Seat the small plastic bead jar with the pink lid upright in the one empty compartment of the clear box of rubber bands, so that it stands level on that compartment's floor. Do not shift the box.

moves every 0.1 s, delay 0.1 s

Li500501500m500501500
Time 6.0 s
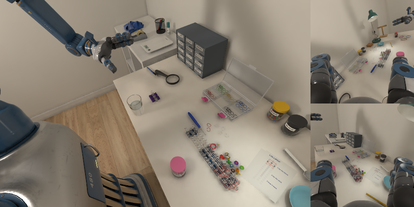C548 R536593241522507597598496479115t500428616i515570617m485570617e483524188 L457573379591507460459532414114t500572616i515429617m485429617e383499381

L502503494500500501500t500498501i500502501m500502501
L505509485500500502500t500495502i500504501m500504501
L508516476500500503500t500498500i500501500m500501500
L510520470499500504500t500497501i500503501m500503501
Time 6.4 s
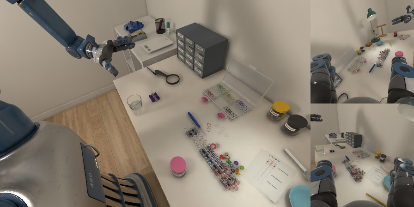C548 R536593241522507597598496479115t500428616i515570617m485570617e483524188 L459577373591510460459531414113t500569617i515432618m485432618e385500382

L512524465499501506500t500501499i500501499m500501499
L513527460499501508500t500499500i500501500m500501500
L514527458499500510500t500494502i500504501m500504501
L514527458499500511500t500497499i500503499m500503499
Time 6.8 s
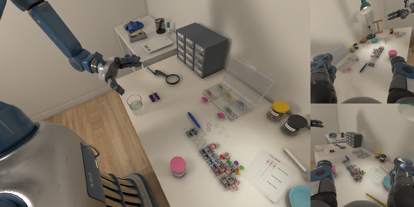C548 R536593241522507597598496479115t500428616i515570617m485570617e483524188 L465589356589519459455525414110t500567617i515434618m485434618e393505384

L513528458499501511500t500497499i500503499m500503499
L513528458499501511500i500502499m500502499
L514528458498501511500t500497499i500503499m500503499
L514528458498501511500t500496500i500504500m500504500
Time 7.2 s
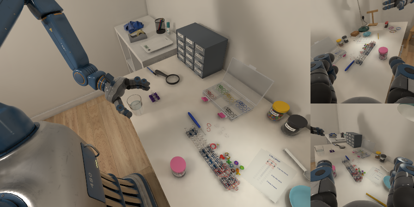C548 R536593241522507597598496479115t500428616i515570617m485570617e483524188 L471602337584533457451515414102t500564616i515438618m485438618e406513384

L514528459499500511500t500496500i500505500m500505500
L515528460499500510500t500496500i500505500m500505500
L516530461499501509500t500496500i500505500m500505500
L517531463500501509500t500496500i500504500m500504500
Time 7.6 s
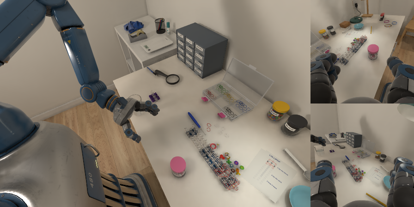C548 R536593241522507597598496479115t500428616i515570617m485570617e483524188 L478615319578544455448505415092t500559616i515444617m485444617e424523379

L517530468500500507500t500499500i500501500m500501500e535524482
L515529474499500505500t500496500i500504500m500504500e528526484
R499499500 L513525481499500504500t500498500i500501500m500501500e521523486
L511520488t500498500i500503500m500503500e514519490
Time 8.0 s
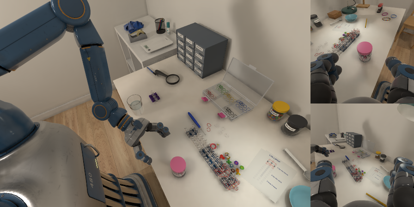C548 R536593241522507597598496479115t500428616i515570617m485570617e483524188 L485628307574550455447500415086t500556616i515447617m485447617e437534371

L507512494t500494500i500505500m500505500e508512494
L503504498t500499500i500499500m500499500e503503498
Lt500501500i500499500m500499500
hold
Li500499500m500499500
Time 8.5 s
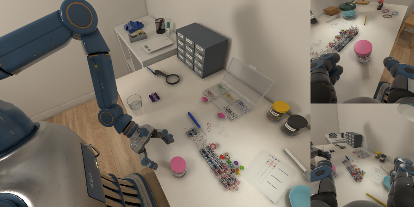C548 R536593241522507597598496479115t500428616i515570617m485570617e483524188 L487631305573551455447500415085t500555616i515447617m485447617e439538369

hold
L501501499t500498500i500501500m500501500
L506505496i500502500m500502500
L511509493m500503500
L515512490t500496500i500504500m500504500
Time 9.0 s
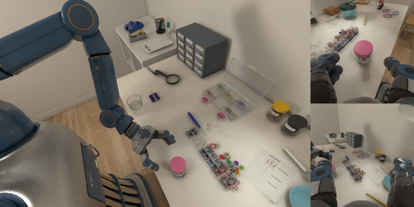C548 R536593241522507597598496479115t500428616i515570617m485570617e483524188 L489633303573551455448500415082t500553616i515448617m485448617e441540368

L518513488t500498500i500502500m500502500
L518513489i500502500m500502500e510515489
L515512490t500496500i500505500m500505500e509512490
L511510492e507509491
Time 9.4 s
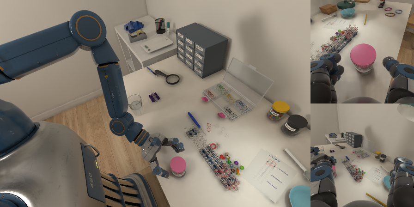C548 R536593241522507597598496479115t500428616i515570617m485570617e483524188 L497639298573551455447500415077t500551616i515451617m485451617e445546362

L508507495t500496500e504506495
L504503497t500499500i500501500m500501500e502504497
Lt500496500i500504500m500504500e501499499
Lt500499500i500501500m500501500
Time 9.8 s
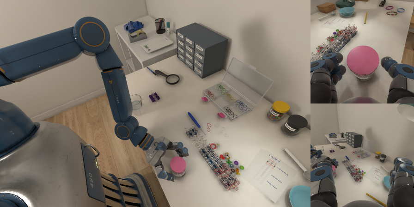C548 R536593241522507597598496479115t500428616i515570617m485570617e483524188 L499641297573551455447500415070t500548616i515454617m485455617e446548361

Lt500496500i500503500m500503500
Lt500498500m500503500
Lt500492500i500508500m500508500
Lt500488500i500512500m500512500
Lt500488500i500512500m500511500
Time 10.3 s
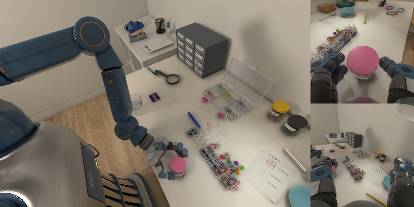C548 R536593241522507597598496479115t500428616i515570617m485570617e483524188 L499641297573551455447500415056t500540616i515461618m485462618e446548361

Lt500497499i500503499m500503499
Lt500494498i500505499m500505499
Lt500491497i500507498m500507498
hold
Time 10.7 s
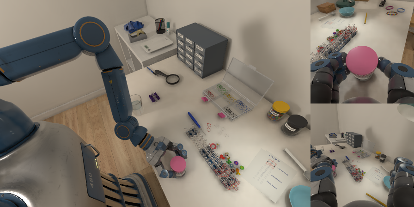C548 R536593241522507597598496479115t500428616i515570617m485570617e483524188 L499641297573551455447500415047t500536616i515465617m485466617e446548361

Li500508498m500507498
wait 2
L500490500
L501479501e497481504
L504470506500499500500e495472505
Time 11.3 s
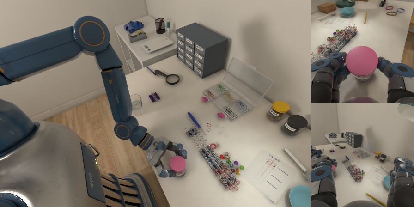C548 R536593241522507597598496479115t500428616i515570617m485570617e483524188 L499638297573551455448500415047t500535616i515465617m485466617e446544361

L508467512500498500500e493469505
L518472523500495500500e491473507
L526482534500491501500e492483506
L531491540500489500500e493493507
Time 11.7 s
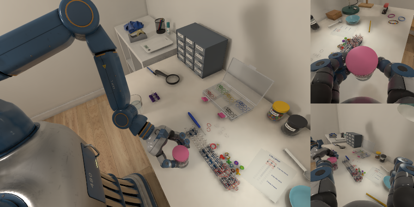C548 R536593241522507597598496479115t500428616i515570617m485570617e483524188 L505626305576551459453500412047t500535616i515465617m485466617e443532364

L532497542500487500500e497499503
L532499543500485500500
L532499542501484500500e503502497
L532499542501484500500
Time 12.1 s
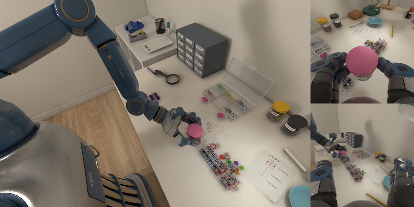C548 R536593241522507597598496479115t500428616i515570617m485570617e483524188 L520624323582551476472500404047t500535616i515465617m485466617e442533364

L531500542500484500500
L530501541500484501500e515496479
L530502540500484501500e529488453
L531500540500485500500e534489436
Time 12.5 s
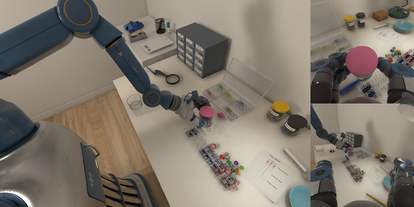C548 R536593241522507597598496479115t500428616i515570617m485570617e483524188 L534625342585552496496499400047t500535616i515466617m485466617e449531354

L533497541501485500500e531502434
L533497542501486500500e521516452
L533497540501489499500e512528477
L528503535501492500500
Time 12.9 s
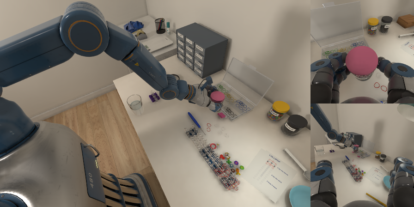C548 R536593240522507597598496479115t500428616i515570617m485570617e483524188 L549625360584552514516499401047t500535616i515466617m485466617e458538335

L522508529501495500500
L515511521
L508513513500499500500
L503509507
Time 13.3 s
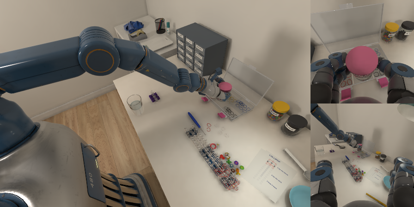C548 R536593241522507597598496479115t500428616i515570617m485570617e483524188 L558628371583552519522500403047t500535616i515466617m485466617e457552340

hold
hold
hold
L499505498501500499500
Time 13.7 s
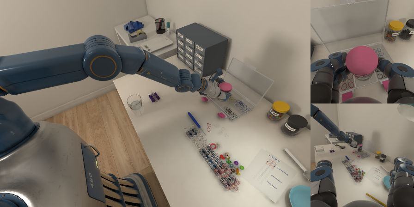C548 R536593241522507597598496479115t500428616i515570617m485570617e483524188 L559630372583552519523500403047t500535616i515466617m485466617e457554340

L498511497
L498514498501500499500
L499514499
L500514500
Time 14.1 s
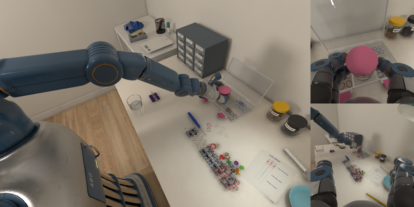C548 R536593241522507597598496479115t500428616i515570617m485570617e483524188 L558636371584551520523501403047t500535616i515466617m485466617e456560338

L500513500
L499510500
L499507500
hold
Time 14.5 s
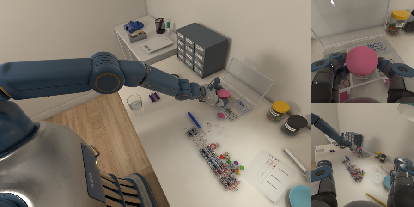C548 R536593241522507597598496479115t500428616i515570617m485570617e483524188 L559640371584551520523501403046t500535616i515465617m485466617e455566339

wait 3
Lt500495499i500504499m500504499
Lt500499500i500501500m500501500
L500501500t500501500i500499500m500499500
Lt500502500i500499500m500498500
Lt500502500i500498500m500498500
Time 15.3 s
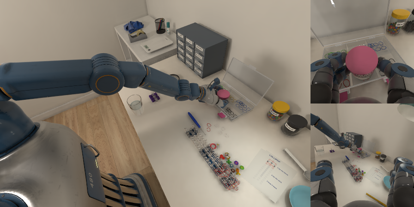C548 R536593241522507597598496479115t500428616i515570617m485570617e483524188 L558641371584551520523501403049t500537616i516464617m485465617e455567339

Lt500503500i500497500m500497500
Lt500507500i499493500m500493500
hold
hold
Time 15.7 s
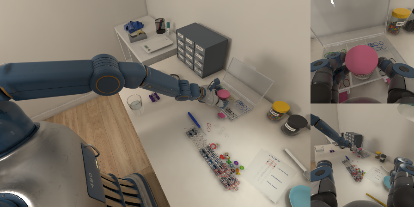C548 R536593241522507597598496479115t500428616i515570617m485570617e483524188 L558641371584551520523501403057t500541616i515460617m485461617e455567339

Lm500497500
Li500499500
hold
L496497499t500504500i500496500m500495500
L488492497
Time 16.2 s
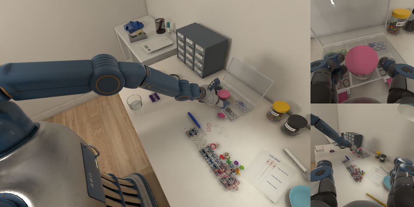C548 R536593241522507597598496479115t500428616i515570617m485570617e483524188 L558641371584551520523501403064t500544616i515457617m485458617e455565338

L482488494t500504500i500496500m500495500e511463489
L479486493t500504500i500496500m500496500e513467471
L478484494500500501500e514478450
L478476496t500504500i500495500m500496500e510479447
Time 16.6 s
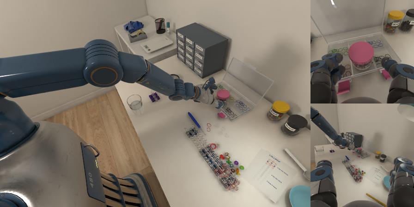C548 R536593241522507597598496479115t500428616i515570617m485570617e483524188 L550636369584551520522501403073t500549616i515453617m485452617e461551326

Re500500500 L477467495e505473459
L478467495t500504500i500496500m500496500e502469474
L482473496e499472483
L489483497e499482492
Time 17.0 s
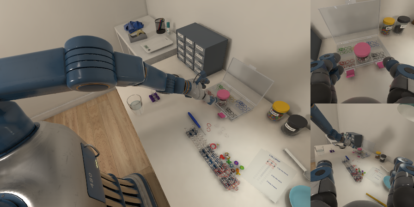C548 R536593241521507597598496479115t500428616i515570617m485570617e483524188 L540623367584551520523501403081t500553616i515449618m485449617e461539313

L496493498500500500500
hold
hold
hold
